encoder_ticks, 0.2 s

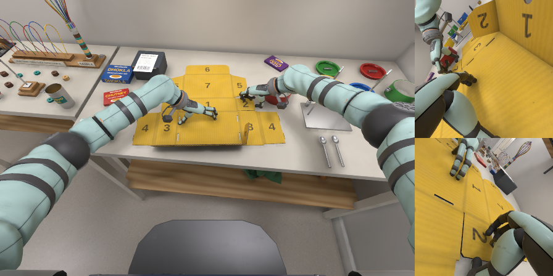R joints 68 41 -74 50 140 -48 -53, 623 -170 1, 6 12 -99, 46 88 13, 27, tips 12 12 91, 13 65 91, 6 37 62. L joints 56 27 -48 71 97 -71 -23, 534 38 -1, 1 0 -100, -19 98 0, 81, tips 12 27 92, 17 -107 92, 2 -110 90. Torso joints 258. Base. Head 0 52. Camera 120 -1 550, 53 0 -85, 0 -100 0
2820,2512,1207,2618,3636,1504,1441,27,12,12,91,13,65,91,6,37,62,2680,2358,1503,2853,3148,1243,1786,81,12,27,92,17,-107,92,2,-110,90,258,0,0,2048,2049,2639

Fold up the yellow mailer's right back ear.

2749,2517,1330,2637,3653,1502,1359,25,15,14,91,13,66,91,6,37,62,2678,2350,1498,2836,3144,1243,1775,81,13,17,98,18,-98,97,3,-106,93,258,0,0,2048,2048,2639
